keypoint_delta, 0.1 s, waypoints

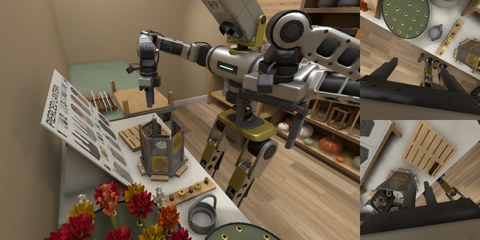R -123 334 755, 0 100 0, 15 0 99, 22. L 188 234 376, 0 100 0, -67 0 75, 110. Base. Camera 546, 0 48 88, 100 0 0

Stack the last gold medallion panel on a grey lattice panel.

R503524537484500506517500494 L500500500501500501500500500 B499500500
